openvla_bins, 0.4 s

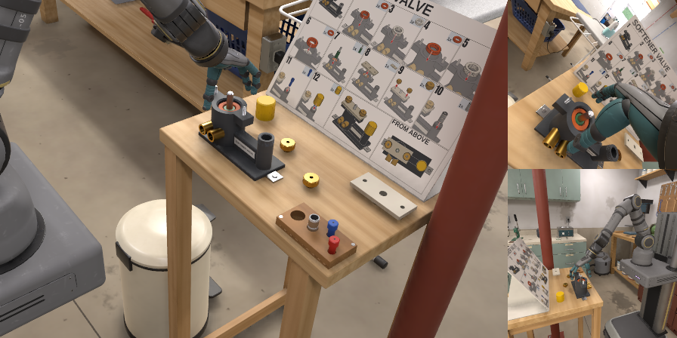R -43 -130 1049, -4 77 64, 77 -38 51, 81, tips 13 -10 103, 20 89 104, 5 89 105. Base. Camera 644, 7 -78 -62

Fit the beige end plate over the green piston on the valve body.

165 140 112 128 128 128 191 128 136 128 128 120 129 128 117 128 128 128 128
